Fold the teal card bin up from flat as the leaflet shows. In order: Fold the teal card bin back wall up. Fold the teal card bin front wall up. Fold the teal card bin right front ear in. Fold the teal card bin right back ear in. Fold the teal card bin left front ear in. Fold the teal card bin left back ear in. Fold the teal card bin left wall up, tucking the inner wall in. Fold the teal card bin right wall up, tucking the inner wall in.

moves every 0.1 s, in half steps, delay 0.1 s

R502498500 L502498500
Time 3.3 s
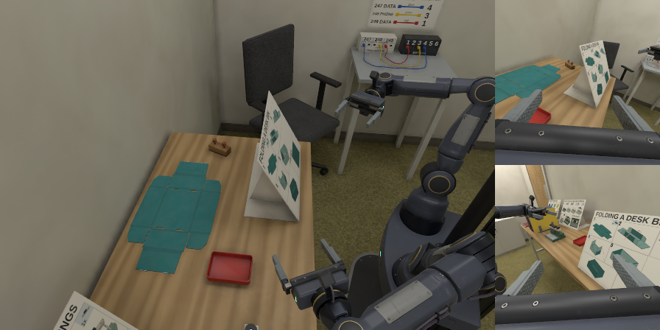C543 R587663477433518428428505569110e695640484 L527669352474519595595491528110e612647331

R502496500 L502496500
R502490500e500492500 L502490500e500492500
R502482502e500482500 L502480502e500482500
R502474502e500472500 L502472502e500472500
R502466500e500464500 L502466500e500464500
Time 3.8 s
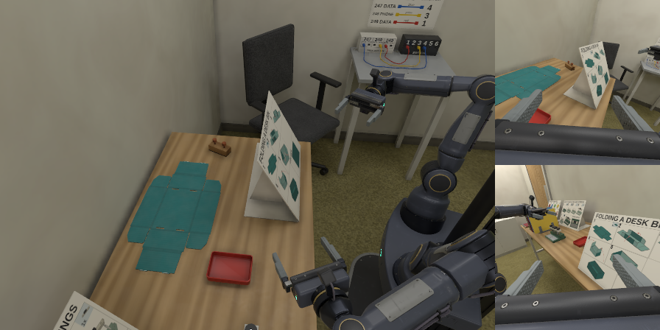C543 R587660477433518428428505569110e695637484 L527665352474519595595491528110e612644331

R504458499e500458500 L504458499e500458500
R504452499e502458500 L504450499e500456500
R502444502e502456500 L502442500e500456502
R502448500e500458500 L502448500e500456500
R502454500e500458500 L502454502e500458500
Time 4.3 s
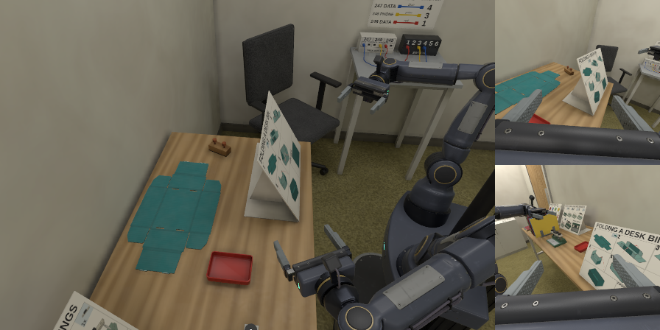C543 R587647477433519428428505569110e695625484 L527653352474519595595491528110e612632331

R502460500e500458500 L502458502e500458500
R502460502e500458500 L502458500e500458500
R502456502e500458500 L502458500e500458500
R502456500e500458500 L502458500e500458500
R504458499e500460500 L502458502e500460500
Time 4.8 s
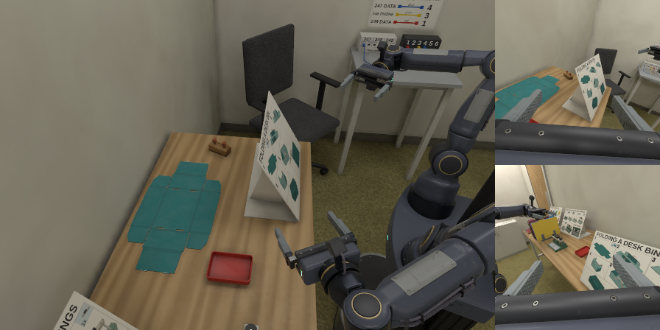C543 R587637477433518428428505569110e695616484 L527643352474519595595491528110e612623331

R504458499e500458500 L502456502e500458500
R502456500e500458500 L502454500e500458500
R502458500e500458500 L504458499e500458500
R502458500e500456500 L504458499e500456500
R504458501e500456500 L502456500e500458500
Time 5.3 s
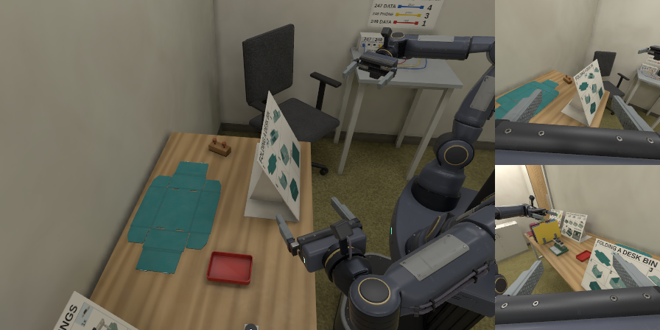C543 R587626477433519428428505569110e695605484 L527631352474519595595491528110e612612331

R502454502e500458500 L502452500e500458500
R502456502e500458500 L502456502e500458500
R502458500e500458500 L502456502e500458500
R502460500e500458500 L502458500e500458500
R502458500e500458500 L504458499e500458500
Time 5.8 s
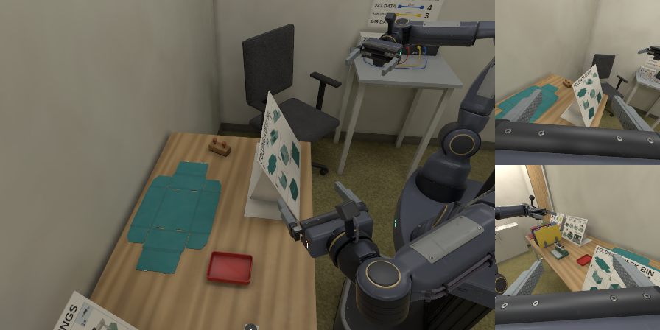C543 R587614477433519428428505569110e695594484 L526620352474519595595491528110e612601331

R504458499e500458500 L504458499e500458500
R504456501e500458500 L502456502e500458500
R504456501e500458500 L502456502e500458500
R502456500e500458500 L502456500e500458500
R502458500e500458500 L504458499e500458500
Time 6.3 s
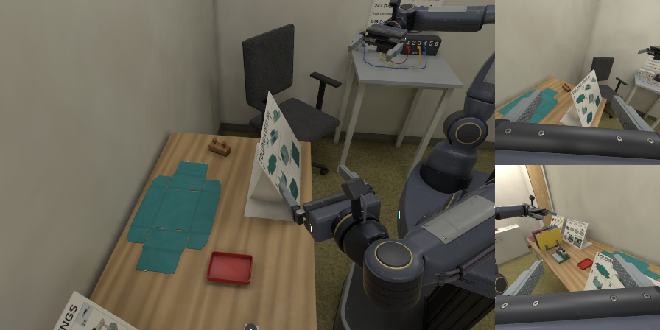C543 R587602477433519428428505569110e695580484 L527608352474519595595491528110e612587331

R502458500e500458500 L502458500e500458500
R502460502e500458500 L502458502e500458500
R504464499e498458500 L502462502e500458498
R504472499e498462500 L504472499e500462498
R502480502e498474500 L504480499e500474498
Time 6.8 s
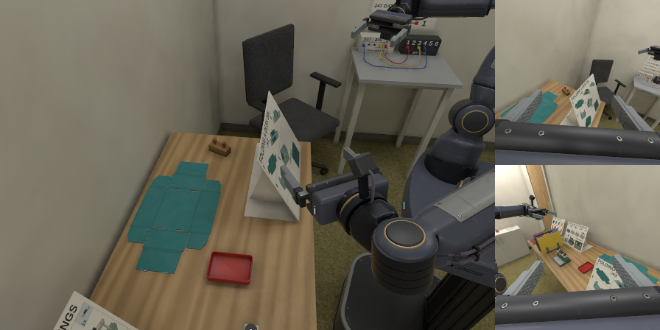C543 R587592477433518428428505569110e695569484 L527598352474519595595491528110e612576331

R502490502e498490500 Le500490500
hold
hold
hold
E498503
L502496500 E488522
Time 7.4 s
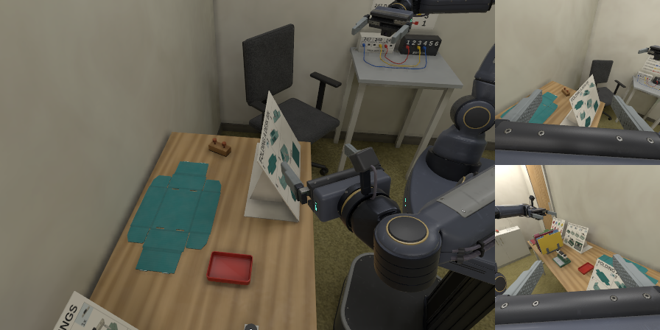C543 R587591477433519428428505569110e695568484 L527597352474519595595491528110e612575331

E471552
E454582
E445597
E449591
E464564
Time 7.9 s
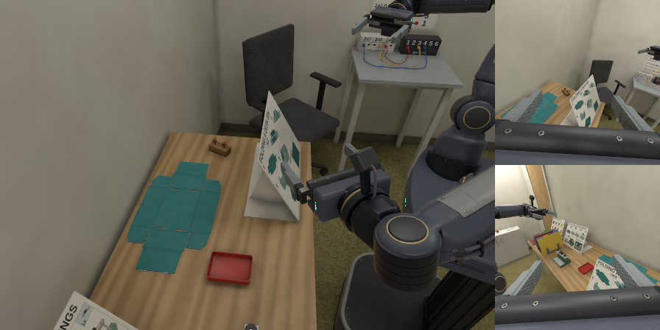C543 R587591477433519428428505569110e695568484 L526597352474519595595491528110e612575331

hold
hold
hold
hold
hold
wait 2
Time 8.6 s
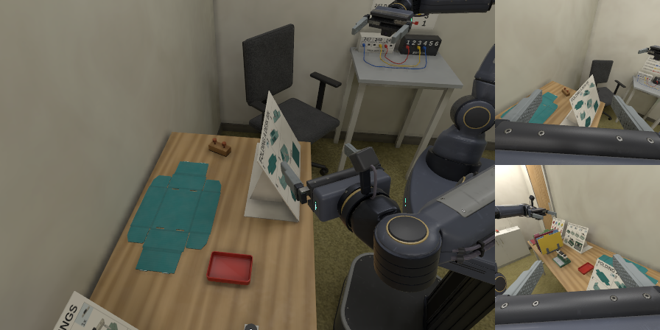C543 R587591477433519428428505569110e695568484 L526597352474519595595491528110e612575331

B504502503
B512505509
B522509517
B532513524
B540517530
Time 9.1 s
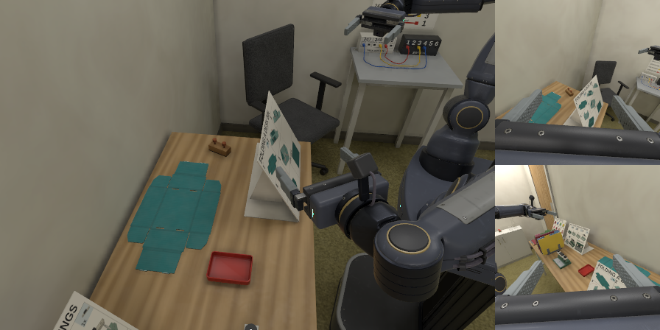C543 R575591474436518425425505565110e682568485 L521597346469519593594491533110e606575328

B548520536
B553523541
B558525545
B561527547
B562527548
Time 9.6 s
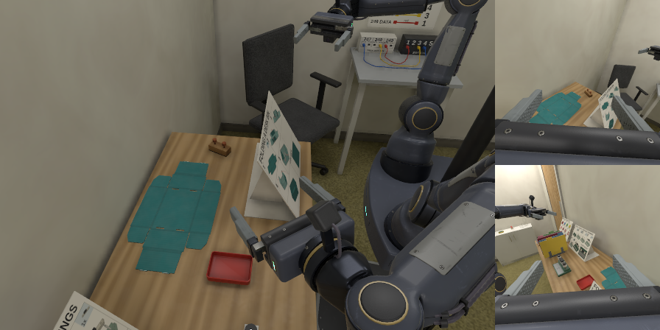C543 R534591458449518416415505553110e639568486 L500597323455519587588491547110e588575319

B562527548
B559526546
B557525543
B550522538
B543518533
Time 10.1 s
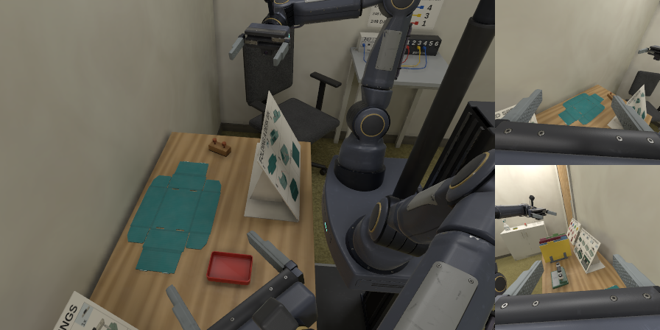C543 R494592434463519409408505538110e593568479 L482597296442519579579490560110e570575306

B535515527
R506498504 B526511520
B516506512
hold
hold
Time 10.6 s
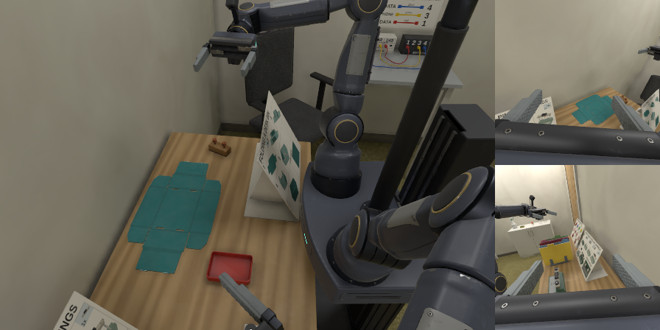C543 R480591423469519407405505532110e576568474 L477597284437519575575491565110e564575301

hold
hold
hold
hold
hold
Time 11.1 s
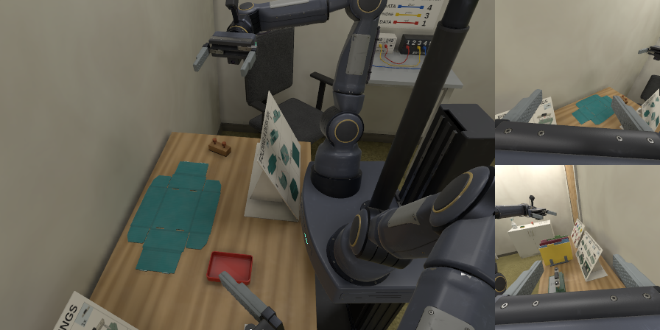C543 R480591423469519407406505532110e576568474 L477597285437519575575491565110e564575301

R500502502 L498504504500502498460
R478522506506500498500 L474536516498508490460
R452544510512502496500 L448572532498516480460
R440556512516502496500 L434586542496520476500
R442558512516500496500 L434588548494520476500
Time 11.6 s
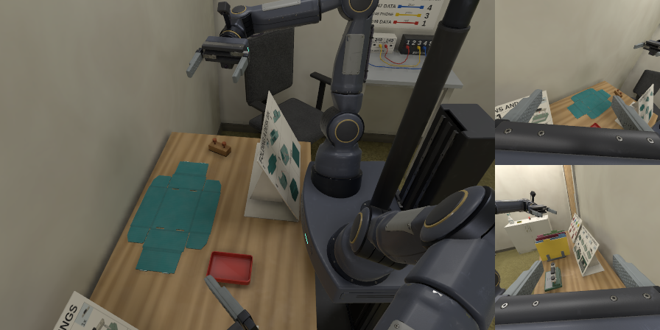C543 R472599425469526409406505533110e566568475 L468610290448527581580482557096e557581293

R448558514514500496500 L442584554490518478460
R450560516514500496500 L444582560488518480460
R452560518512500496500 L446578564486518482460
R452564518512500496500 L446580570486518482460
R454566518512500496500 L450576572484516484462
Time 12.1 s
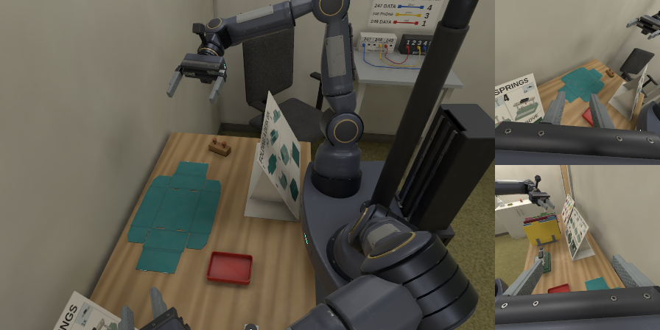C543 R457616429471538412406505533110e549570474 L452632306469544585585472545024e539591289

R458566518512498498500 L454574576482518486500
R460566518512498498500 L458572580482518488500
R460570518512500498500 L458574584480518488500
R464570518510500496500 L464570584480518490500
R468570518510498496500 L468568586480518492500
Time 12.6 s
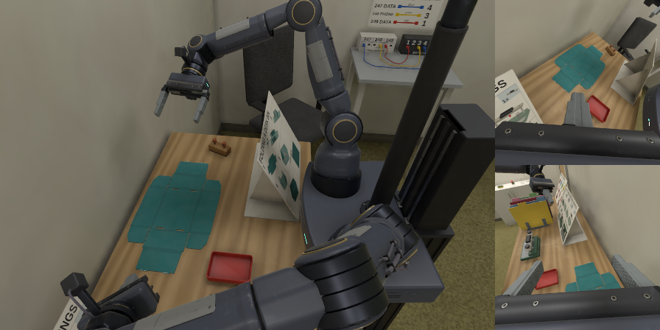C543 R446634433473548416405504532110e534576474 L440653327490560579588468536000e521598295

R468570518510498496500 L470568590478518494500
R470570518510498498500 L474566590478518496500e440526546
R472574518510498498500 L476566596478518498500e442528552
R474574518508498498500 L480564596478518500500e444526560
R478574518508498498500 L484560594476518502500e448522566
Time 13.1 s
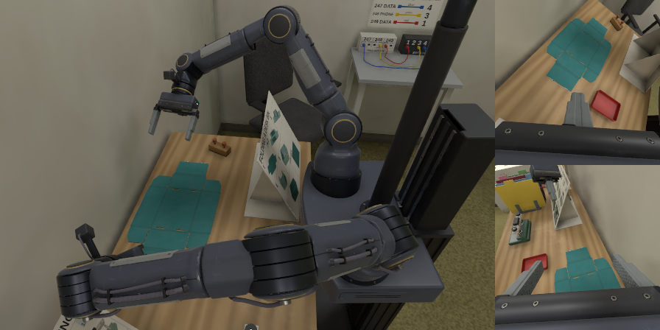C543 R437654438477556420405504530110e520584474 L432671352505575566592471526000e505605308

R480576518508498498500 L486560598476518504500
R482578518508496496500 L490560600476520504500
R484576516506496496500 L494558596476520506500
R486576516506498498500 L498556598476520508500
R488576514506498498500 L502554600478520510500
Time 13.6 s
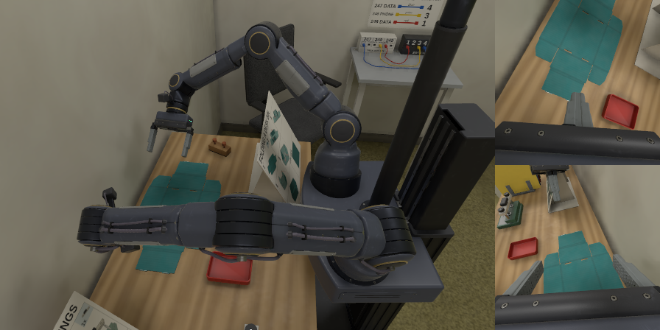C543 R432673442481561423404505528110e510594475 L429686376512587549596478515000e496609325

R492578514506498498500 L506552600478520512500
R492578514506498498500 L508552600478520514500
R494578514506498498500 L512550602478522516500
R498578514506498498500 L516548602480522516500
R502578512506498498500 L520546600480522518500
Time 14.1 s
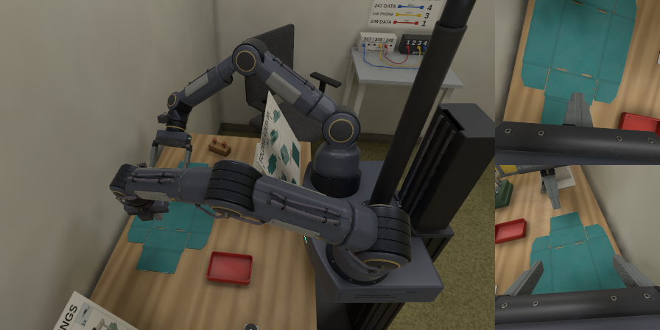C543 R430696447484566426404506526110e500609477 L431701406508596526600493497000e491615354

R502574508 L520542594482522518500
R502546506502498500500 L514526558490514512500
hold
R502496496502500500500
R502496496
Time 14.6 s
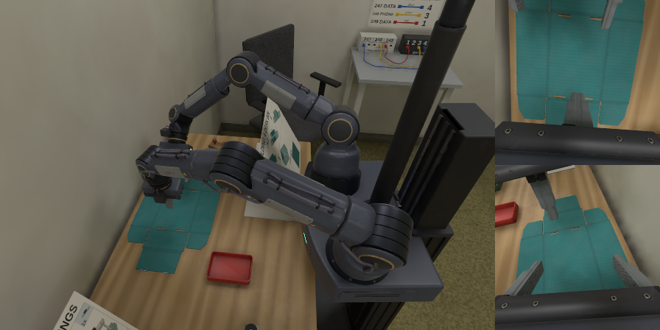C543 R430707448486567427403506524110e496616477 L434707419502599517599501487000e492618367

hold
hold
L504496498
R504496496
hold
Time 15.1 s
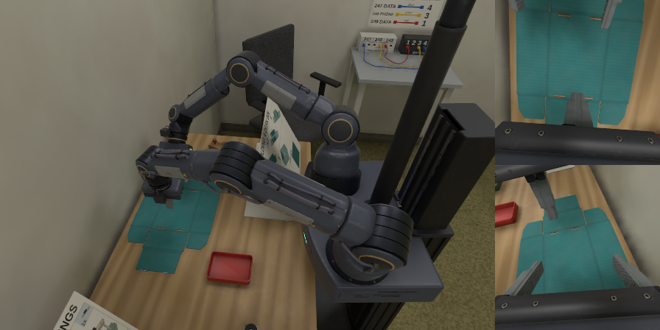C543 R430707448486567427403506525110e497616477 L434707419502598517599501487000e492617367

hold
hold
R492508492 L506536504e490528504
R480518488 L510574512e484552512
R472524484 L510594518
R470522486 L506584520500500500500
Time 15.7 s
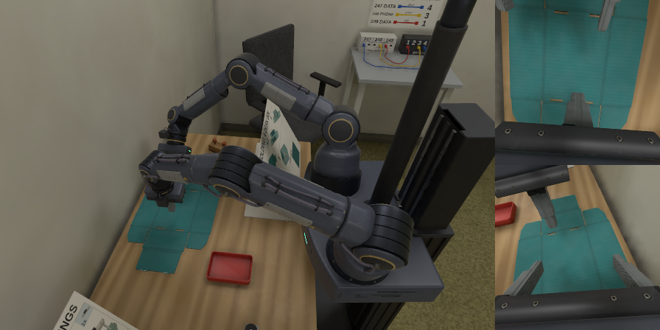C543 R427709447486567427403506524110e494621476 L435717421502598517599500487000e490626369

R470522486 L506562512
R472520488 L506536504
R480520490 L514516502
R490520494 L526506506
R504522500 L548506514
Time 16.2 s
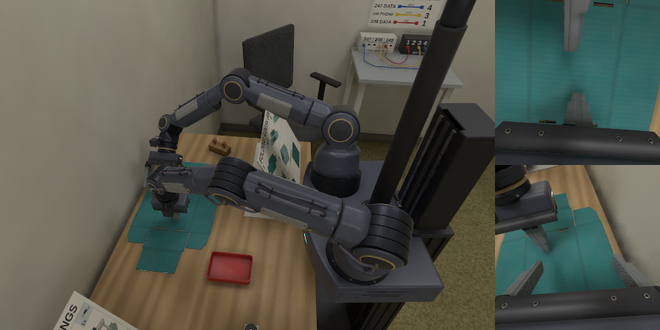C543 R420716444486567427403506524110e490631473 L437728423501598517599501487000e490630372

R512520502 L560508518
R508520500 L558508516
R498520498 L546506510
R496528498 L528500504
R500534498 L516496500
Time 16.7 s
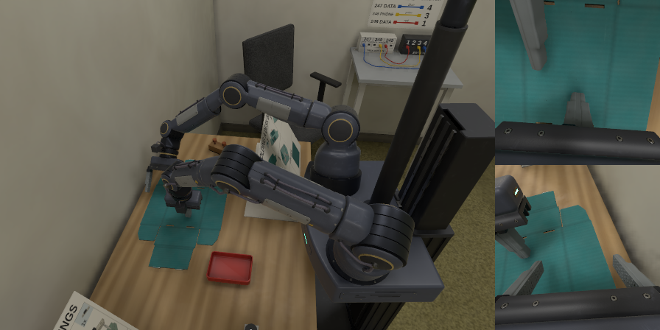C543 R420722444486567427403506524110e490636474 L447728427501598517599501487000e492624373

R502528500 L506506500
R504518498 L504518500
R502508498 L502520500
hold
hold
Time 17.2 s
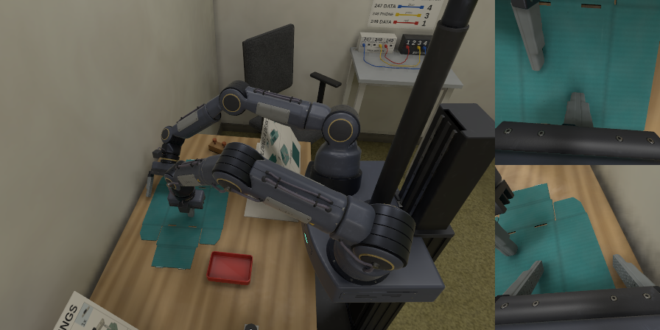C543 R420727444485567427403506525110e489639474 L448729427502599517599501487000e492624374

R504502490502496498500 L504520500
R508498486502492496500
R514498484
R518500490
R518500494
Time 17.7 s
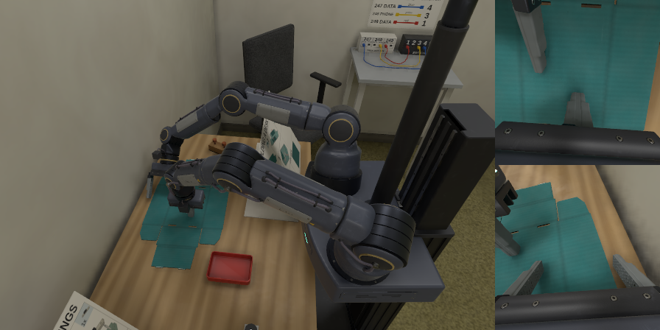C543 R422727442488568428403506522110e489638473 L448729427502599517599500487000e492624374

R518498496
R520486496
R520472496
R524462494
R528460492e508458496
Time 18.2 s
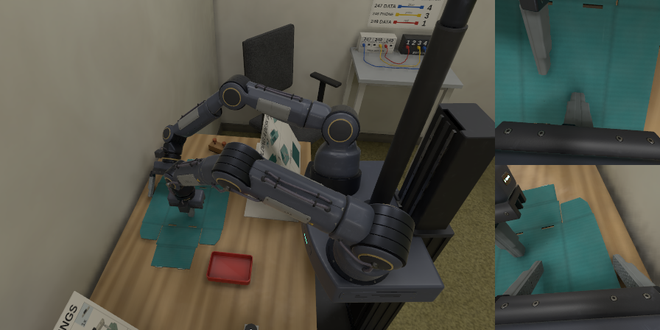C543 R423723443487568428403505523110e490631474 L448729427502599517599500487000e492624374

R536458490e510452496
R538464490e512456498
R508484492
R470514496
R462542498
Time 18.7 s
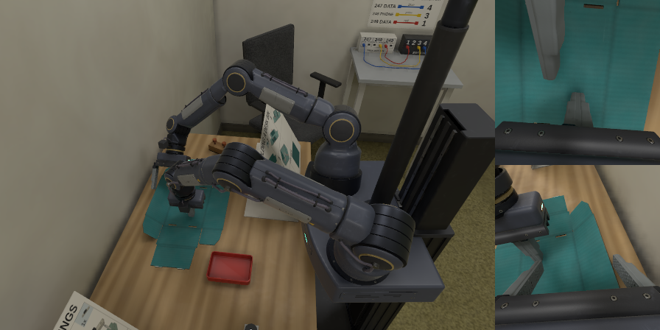C543 R427716442488568428403506522110e491626473 L448729427502599517599500487000e492624374

R476558502
R504544502498496502500
R520520502500494506500
R524484502500494506500
R526462502500494504500
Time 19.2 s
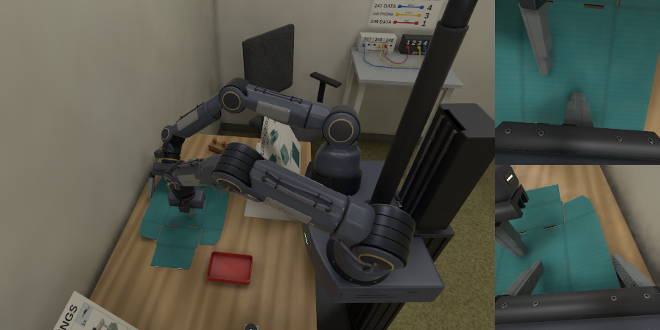C543 R424725442489567427402504518110e490634473 L448729427502599517599500487000e492624374

R540452504500492504500
R552450508500492504500
R560460510500492504500
R564472510500492504500
R568488510500492504500
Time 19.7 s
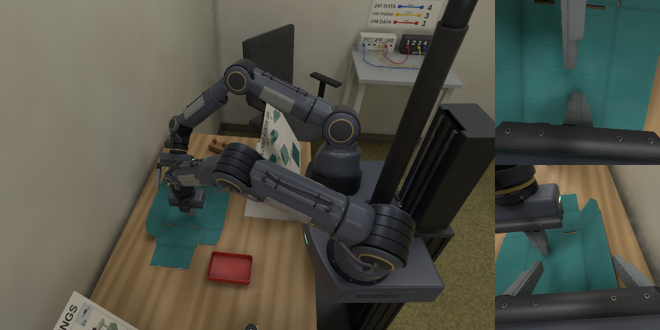C543 R435714444491567426401499511110e496618478 L448729428502598517599500487000e492624374

R570498508500494504500
R572512502500496502500 L500520498
R570526496
R556536496
R538538498
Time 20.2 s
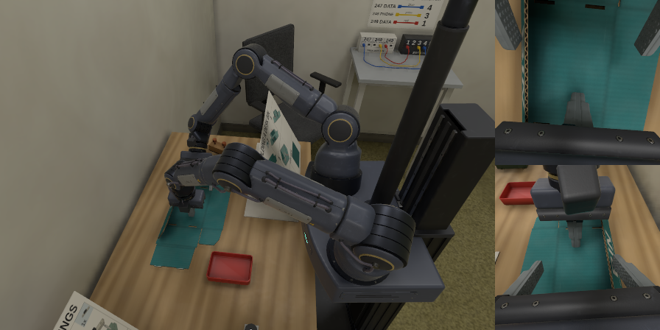C543 R453717444492566426400496508110e501613483 L448729428502599517599500487000e492624374

R524538498
R520540498
R518536500
hold
hold
